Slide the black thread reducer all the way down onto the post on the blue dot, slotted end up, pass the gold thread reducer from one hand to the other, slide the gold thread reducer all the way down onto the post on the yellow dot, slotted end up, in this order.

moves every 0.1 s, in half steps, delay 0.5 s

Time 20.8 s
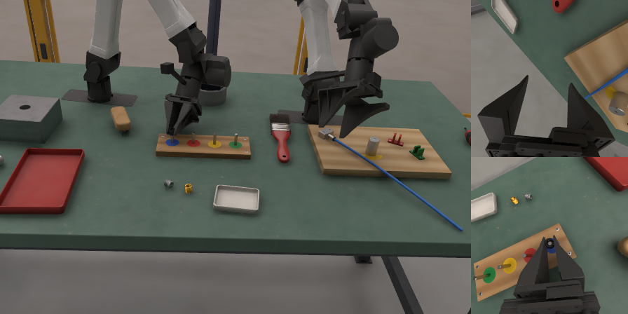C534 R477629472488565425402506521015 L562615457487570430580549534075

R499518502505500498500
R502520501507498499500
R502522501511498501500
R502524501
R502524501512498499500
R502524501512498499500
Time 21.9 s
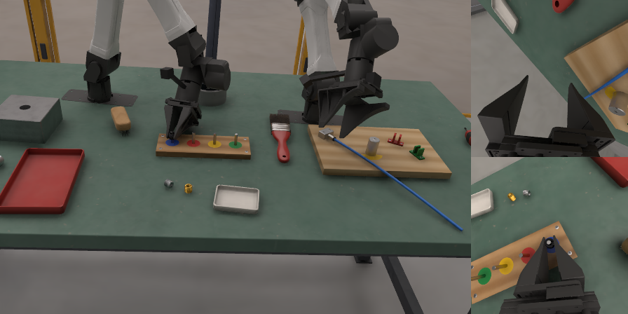C534 R476633472488567427402506521015 L562615457487570430580549534075

hold
R501498503500500500500
hold
hold
hold
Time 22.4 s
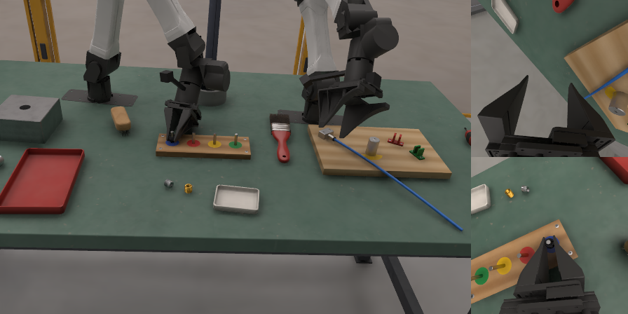C534 R476634472489569429402505520015 L562615457487570430580549534075

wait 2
R501494498501500498510
R500484496502500496509
R496458498503500499500
R496432495504502502504
R505424471507510504500
R511432438511522506504
R520454404514534503500
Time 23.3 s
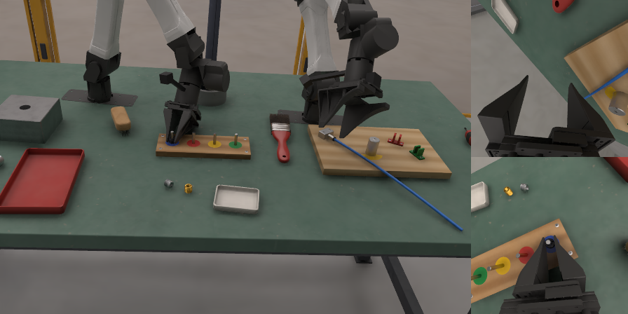C534 R477635472490570429402505520025 L562615457487570430580549534075

R525476382518542501500
R526500376520544497500
R524516376520544497503
R520530391520540497500
R514536407519536499500
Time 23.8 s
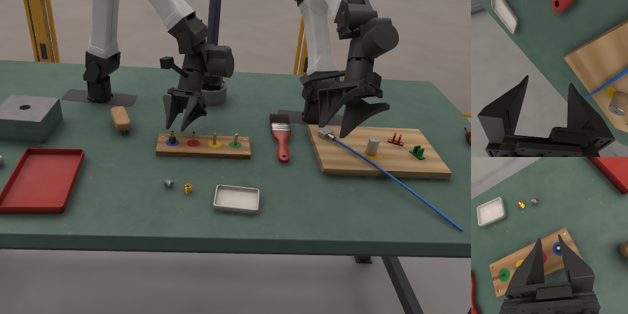C534 R480622465488570430404510526032 L562615457487570430580549534075

R508540431518528501500
R501540453515522501500
R496542473512516502500
R495540488509510500500
R495530497
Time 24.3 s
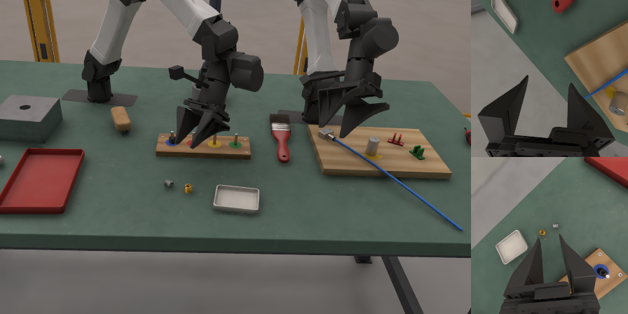C534 R488620439476575439414513550035 L562615457487570430580549534075

hold
hold
R501510503
R501514503503500499497
R499530506509498500500
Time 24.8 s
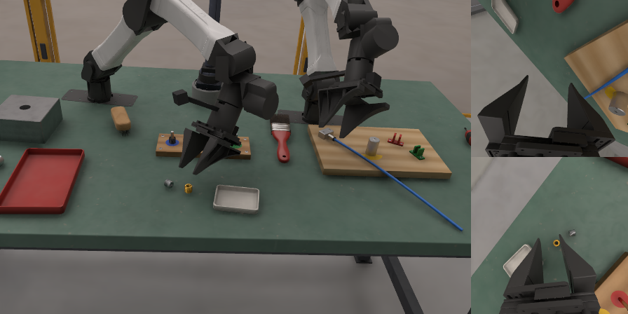C534 R489626429470578446421511560035 L562615457487570430580549534075

R499550511512494502500
R501562510515494501500
R505564507
R507554504
R506540501
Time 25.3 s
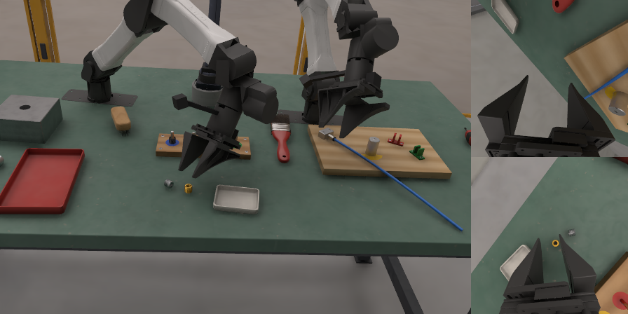C534 R489627429469579447421510561032 L562615457487570430580549534075

R506528501
hold
hold
R505508498
hold
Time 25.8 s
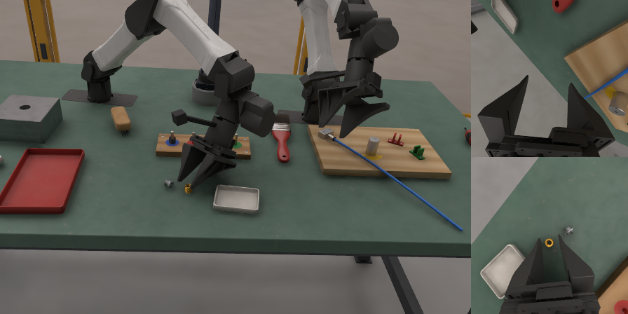C534 R488636431468582452420504560032 L562615457487570430580549534075

hold
R507504499500500500500
R510502499496502498477
hold
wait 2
R502498501498504499500
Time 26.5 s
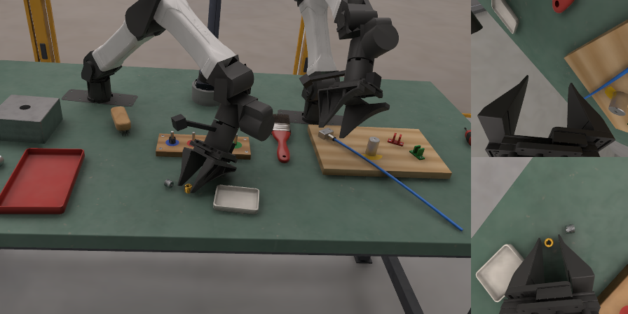C534 R488638431469582451420505560032 L562615457487570430580549534075

R498486508497514494494
R493474517496528486500
R484472521488554475500
R475478525483578464500
R469488531477596454500
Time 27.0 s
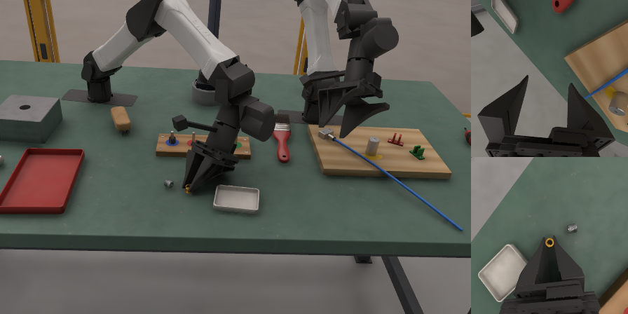C534 R489638431470582451420506560015 L562615457487570430580549534075

R467496539473608449500
R468498542469612447500
R472502544468616446500
R472502544468616446500
R474504543468618446500
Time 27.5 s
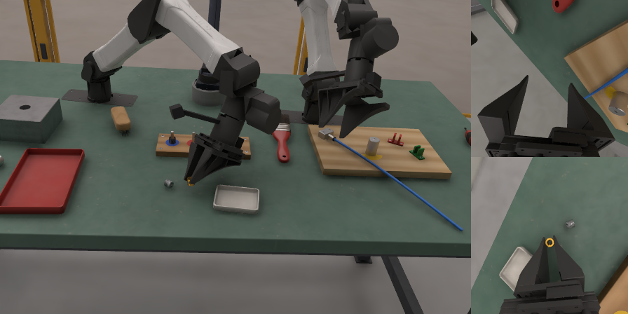C534 R490633431470582451436520574015 L562615457487570430580549534075

R476502544466618445500
R479502543465618447500
R487504541461618445500
R494502536459618441500
R500504534458620443500
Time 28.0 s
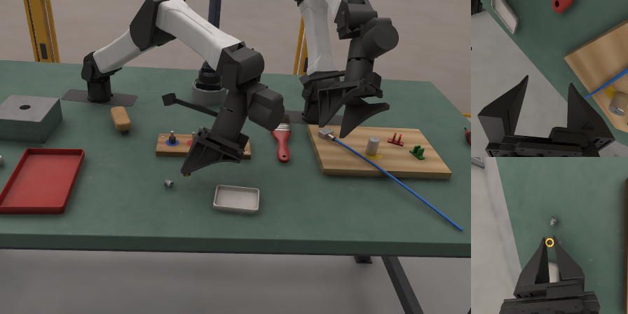C534 R486631436467583455498547588015 L562615457487570430580549534075

R504506534458620443500
R508510532457620445500
R508510532457620445500
R509512530454620446500
R512512529453620448500
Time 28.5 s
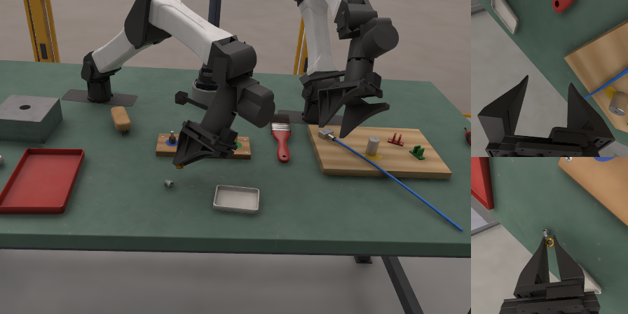C534 R481631442464584460563554557015 L562615457487570430580549534075

R518512526455618448500
R520510522456612451500
R520510518458604455500
R517508514461594458500
R516508509467582464500
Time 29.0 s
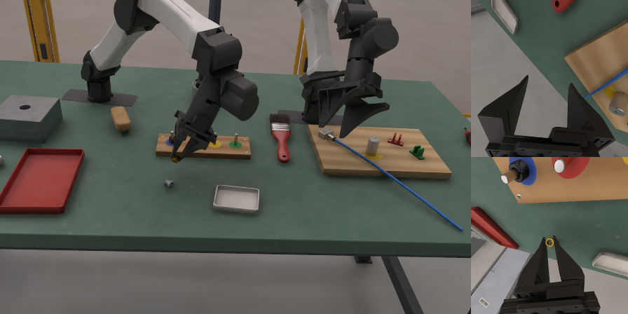C534 R480633449462585464593535486015 L562615457487570430580549534075

R516508504471570469500
R513516500478554477500
R509524496486538483500
R507522495
hold
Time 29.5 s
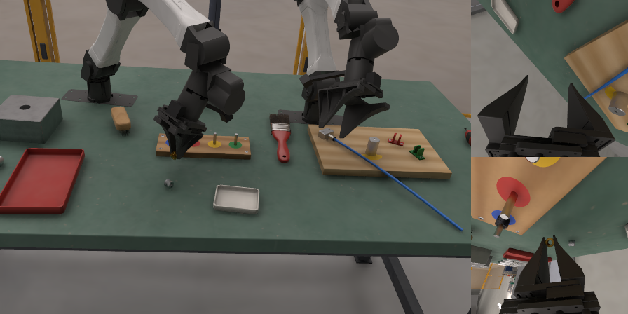C534 R480635454461586467576510436015 L562615457487570430580549534075

hold
hold
R505510498
R504516500
R504518500
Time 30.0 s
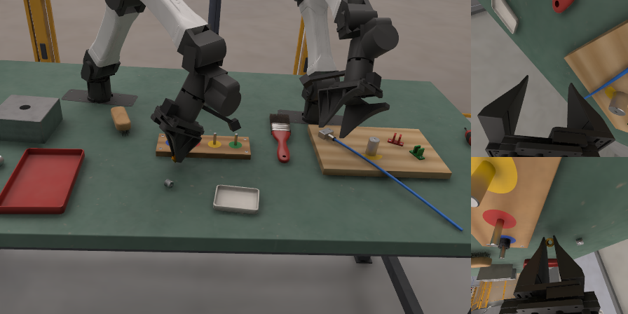C534 R481638455461587469557496418015 L562615457487570430580549534075

R504518500
hold
R505508498499502497513
hold
hold
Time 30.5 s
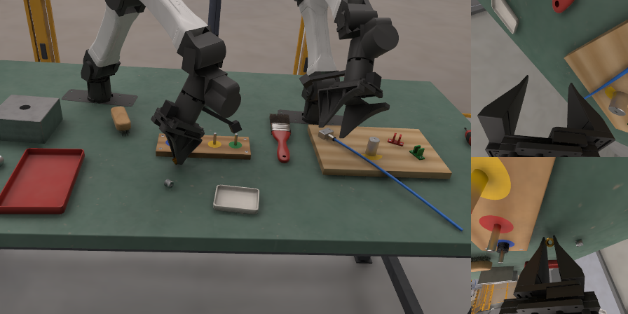C534 R481639454462587468556494417015 L562615457487570430580549534075

hold
R503504499502502496500
R498494495508500486500
R495482493518498471500
R495480493528494456500
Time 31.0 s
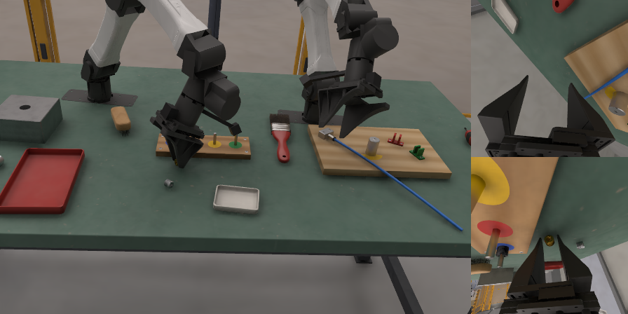C534 R481640454462587468556494417028 L562615457487570430580549534075

R500480496536490442500
R510490503541488436500
R517494507544486431500
R523498508546486427500
R526498512546486427500
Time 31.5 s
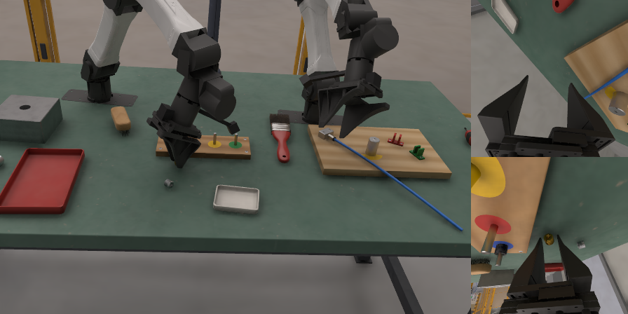C534 R479639452468591473553494416028 L562615457487570430580549534075

R525498513544486431500
R520496518542486434500
R519488515537488440500
R517486514532490445500
R517484514528490452500
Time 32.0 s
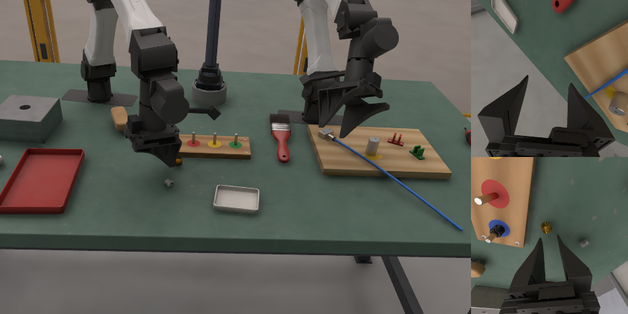C534 R476638451498600493552495415028 L562615457487570430580549534075

R514486512524492460500
R513490505515492467500
R511496501509494475500
R510498499
hold
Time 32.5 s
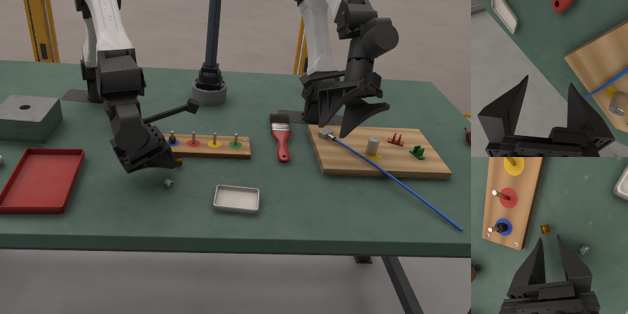C534 R477639451531594515554496416028 L562615457487570430580549534075

hold
hold
R503498499
hold
hold
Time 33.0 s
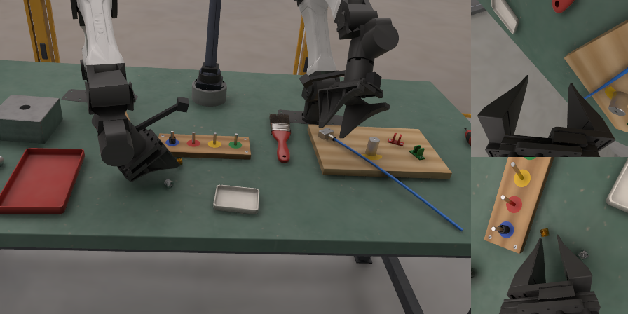C534 R478639452544587523555494417028 L562615457487570430580549534075

hold
R501482510501498503500
R501470519501498507503
R502488522500498509500
R500520521
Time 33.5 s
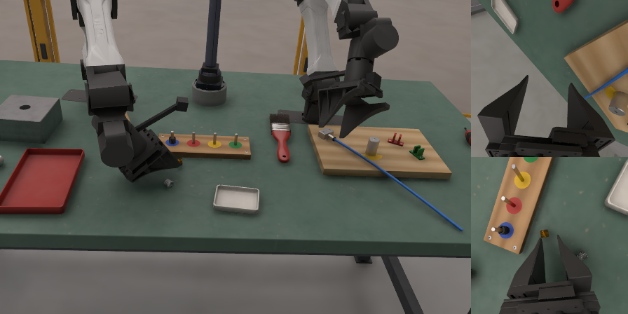C534 R479638452545586523555493417028 L562615457487570430580549534075

R497546514
R498548504
R500536491
R501522489
hold
hold
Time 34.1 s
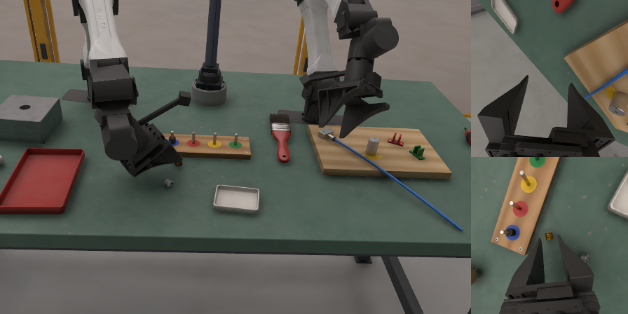C534 R479638455543587525557496418031 L562615457487570430580549534075

R505504496496498498500 L471490498506510510495
R509500496497496494479 L441480495512522520489
R511500497495496493500 L410466494520536531500
R511496497496496491500 L386460497526546539494
R510470499499498488500 L371458503532552542500
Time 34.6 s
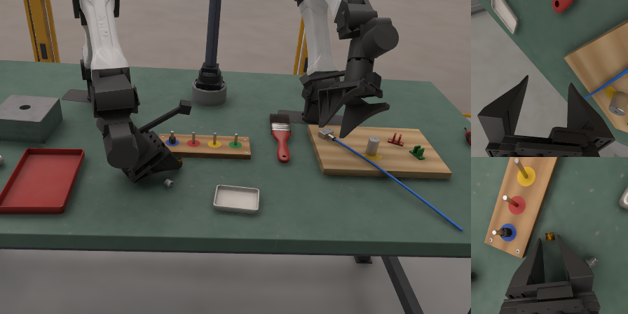C534 R479642455542587525557496418031 L562615457487570430580549534075

R512442495501498482500 L363458505533554545495
R522414485504496468494 L361464509534554546500
R533396477507494454500 L364472508534554546497
R538396475510492444500 L367480503530556546500
R544406478514492440500 L369482498526558544500
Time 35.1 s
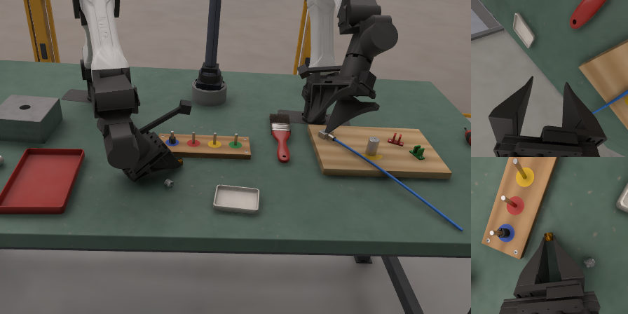C534 R480641455544587524557493418015 L551611454468572438579556524058

R543418484513492441500 L371484499524556545500
R540428485512492445500 L376486501522554544496
R533436489511492451500 L388490510524550540500
R527444492508494459500 L401492510524544536500
R517446498507496470500 L418496501519532528500
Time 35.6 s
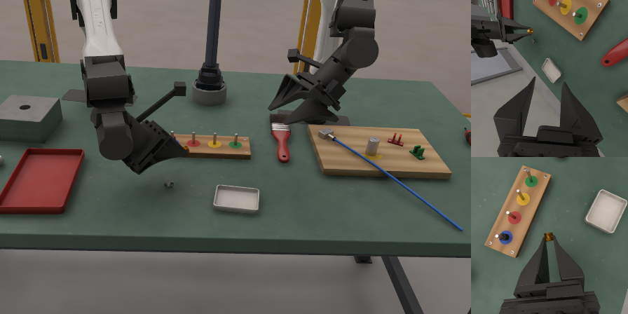C534 R484628448559578523556481419015 L527606452435569468570570510050

R510450503505498478500 L432502491514522521500
R504460505503498486500 L450508482507510513500
L465512477502504505500
L479508480499498502500
L488504484
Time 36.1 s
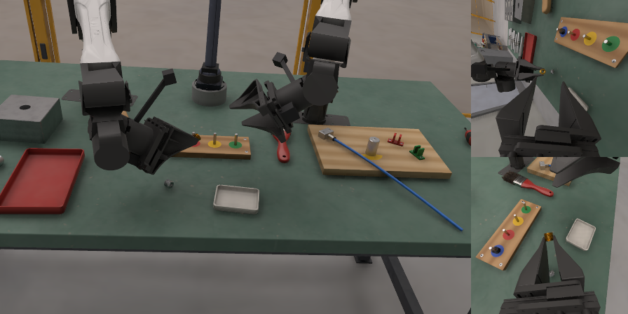C534 R490618444576558528553469421015 L505606451417556500556583502046

hold
hold
L484502496496498503492
L471502498494498506486
L460508494
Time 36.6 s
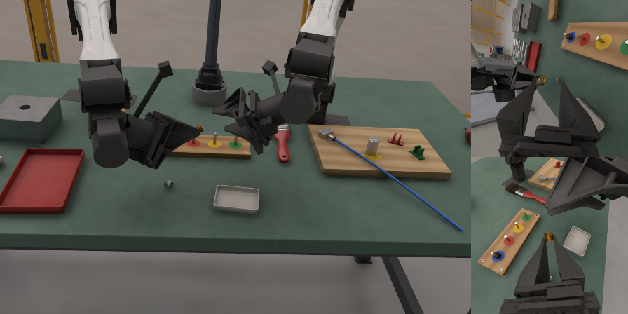C534 R491613445580553530551467421015 L498609449414551508551586502046

L454510484492496507496
L455508474
L460510469
L469510469
L476508473495496502500
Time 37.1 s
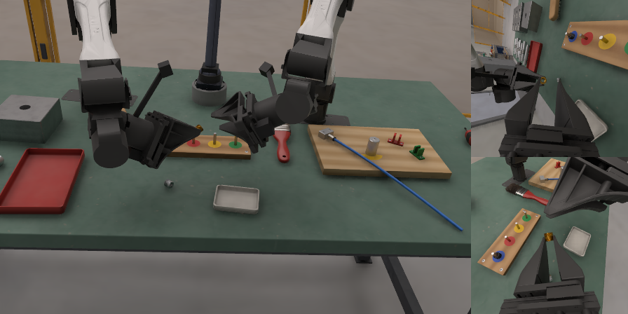C534 R491613445580553530551467421015 L495609449414550508550586502032

hold
hold
hold
hold
L497502494503498499500
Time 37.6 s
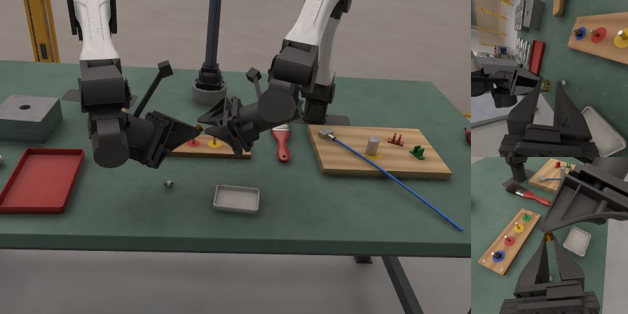C534 R491613445580553530551467421015 L488611447412548506548588500028

L496502495504498497481
L496502495
hold
hold
hold
L501504498504498497494
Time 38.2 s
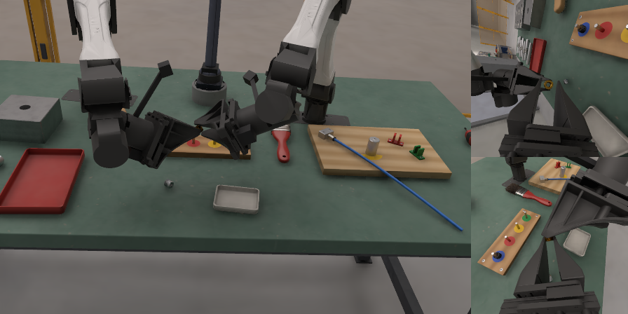C534 R491613445580553530551467421015 L487611445412547505547588499028

hold
hold
R502492501500500496515
L500504500
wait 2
R486496492500500500500
R459502480501500503500
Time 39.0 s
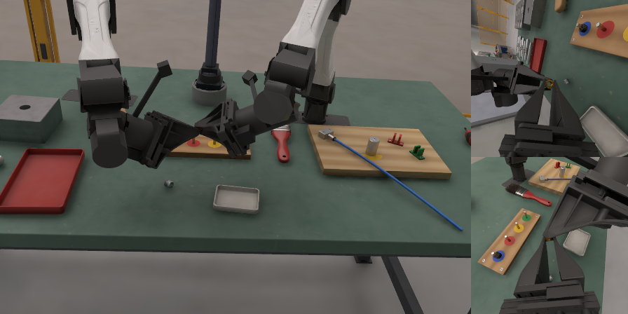C534 R491613445580553530551467421017 L487611445412547506547588500015

R426500476502508508504 L503502506507496495500
R397498488507524513500 L511498522513492489500
R381490513513538518504 L517496536525488479500
R381482536514550521500 L519496549536482467500
R383486539513560523503 L519504553547478459500
R386496538513566523500 L520514561555474453500
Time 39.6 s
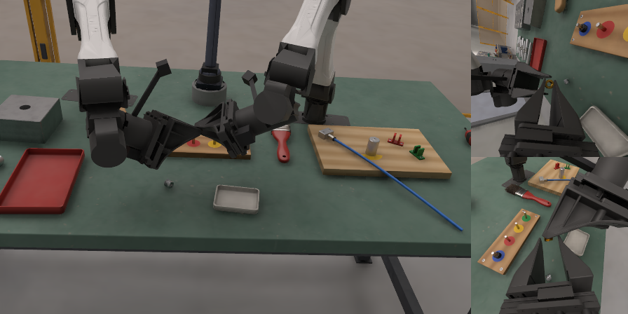C534 R489612444580552529551466421030 L487611445412547506548588500015

R388508535512568525500 L521522562560472448500
R390518531512568525500 L523526562562472445500
R391528530514566525504 L524530561563472443500
R393536529514564524500 L525534563563472443500
R403540525514558521500 L526540566563472443500
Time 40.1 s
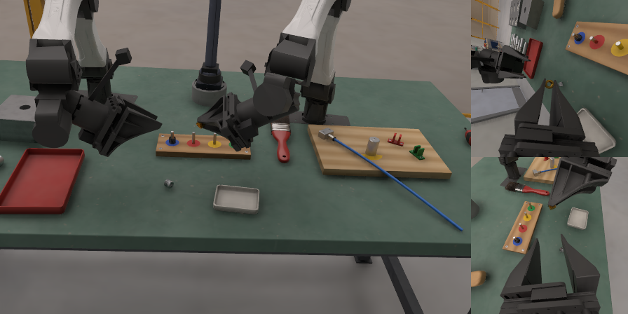C534 R469609447581557516534477409041 L488610450416555507555583511015

R418538517511548517500 L526544566562472445500
R440532506509534514500 L524542561555472448500
R462520498 L522540555551474452500
L520538547542478459500
L516538534534482466500
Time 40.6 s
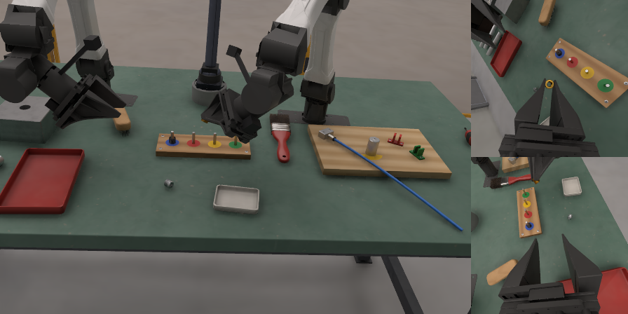C534 R448611456574566490497488401045 L490613460432572517571557541015

L513538523522486476500
R496504498500502504500 L507538513
L503532506
L498522499
hold
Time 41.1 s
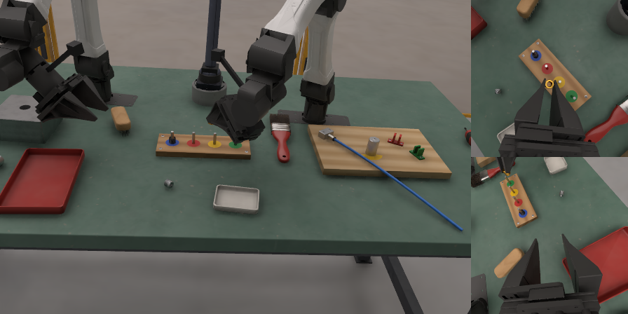C534 R437615459566572479477493403045 L493621471451580534575518564015

hold
hold
L499506502503498504500
L498508508507500508500
L499510511509500509500
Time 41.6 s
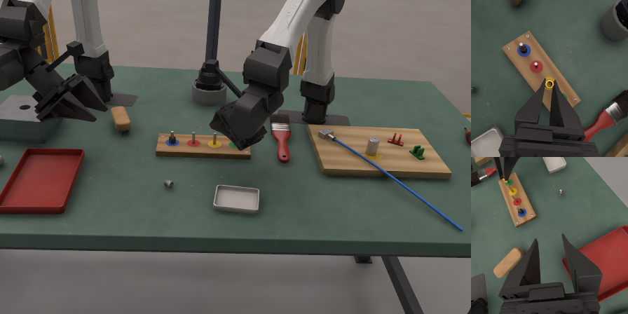C534 R437615459566572479477493403045 L495626473457581539573506568015

L495508509508500511500
L495504504
hold
hold
hold
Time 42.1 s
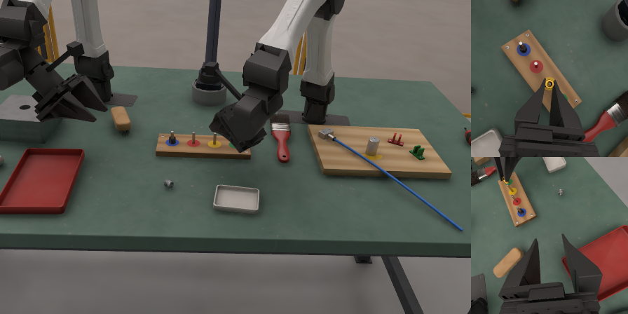C534 R437616459565573479477493403045 L495627474456581539572506569015

L497500501500502504500
L500502500
L502506501
L503506499499502502500
L502508501
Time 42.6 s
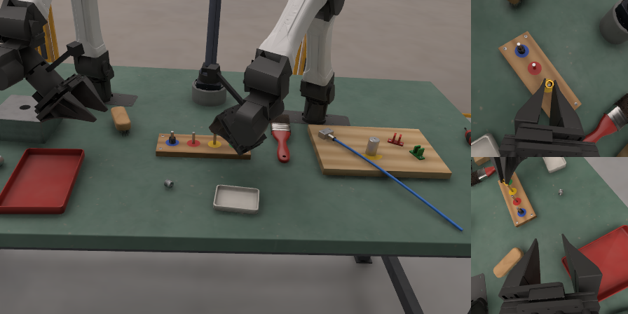C534 R437616459565573479477493403045 L495628474453578541572506569015

L500510500
L500512500
L501514498
L501514498
L501516498
L502518496
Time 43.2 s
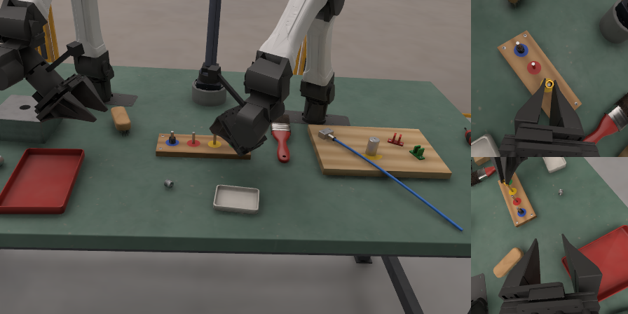C534 R437616459565573479477493403045 L495628475454578542572506569015

hold
hold
hold
hold
L504520497
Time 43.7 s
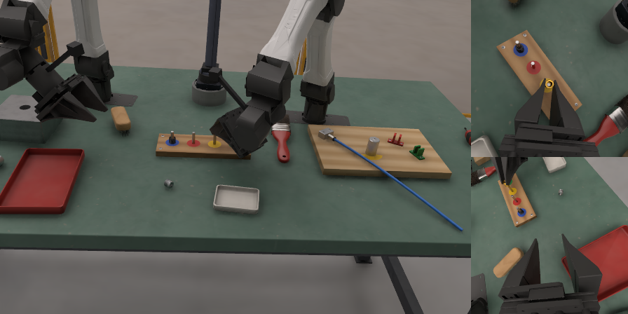C534 R437616459565573479477493403045 L495629475452577543572506569015

L504524497
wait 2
L504508497
L504494497
L505484498
L505478498
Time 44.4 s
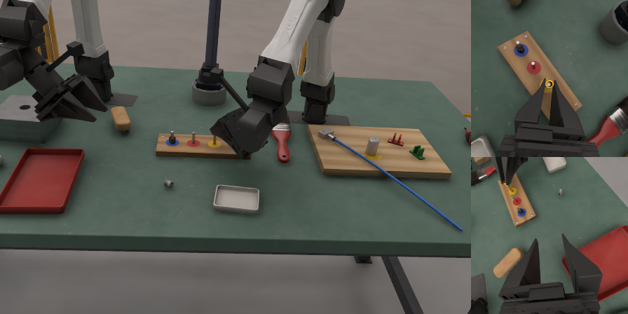C534 R437616459565573479477493403045 L495630475451576543571507570015

L504476500497502496500
L505482503
L504496502
L504510502
L502514501
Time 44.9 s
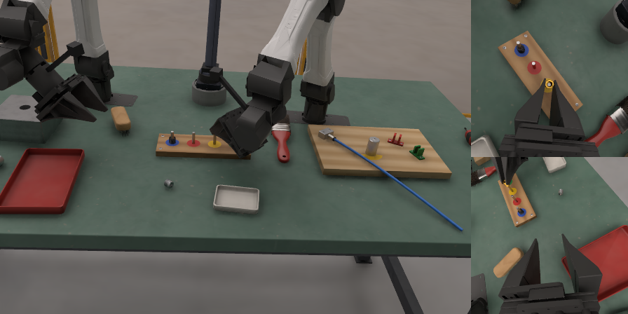C534 R437616459565573479477493403045 L495629475452577542572508569015

hold
hold
hold
hold
L501506498
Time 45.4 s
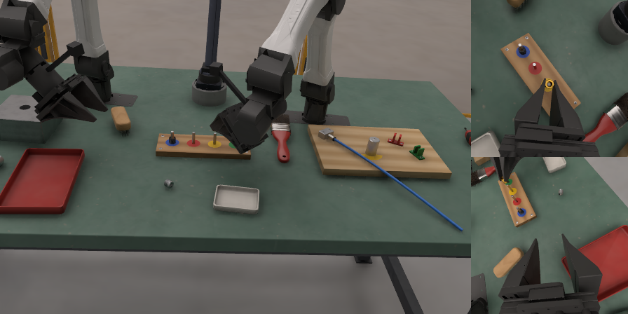C534 R437616459565573479477493403045 L495627475453577542572507569015

L500508500
L500510500498500499500
L499512502
L500514500
L499516497
L500518496
L498520495
L499520497
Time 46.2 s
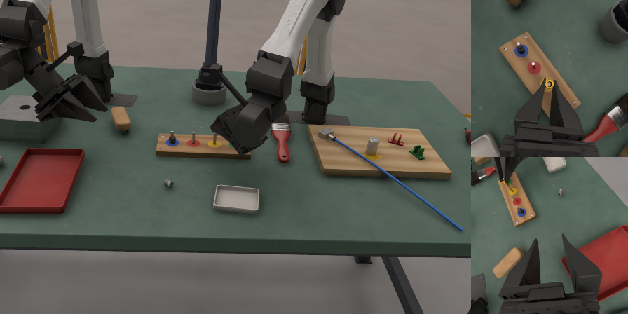C534 R437616459565573479477493403045 L495628475453577542572506569015

L499522497
hold
hold
hold
hold
